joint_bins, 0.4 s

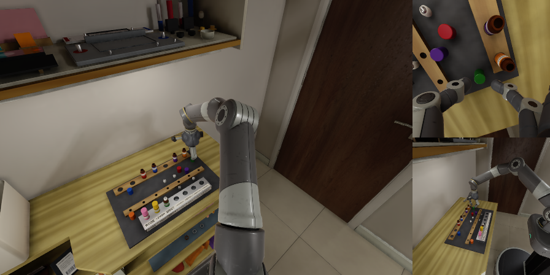R joints 41 57 33 75 -52 64 1, 698 -251 72, 6 -2 -100, 94 -34 6, 35, tips 0 -30 176, 30 123 158, 0 28 178, -30 122 160. Torso joints 763. Base. Camera 11 110 842, 64 -42 -65, -56 -83 0

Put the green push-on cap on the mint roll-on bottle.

128 129 127 128 128 126 129 59 128 128 128 128 128 128 128 128 128 128 128 128 128 128 128 128
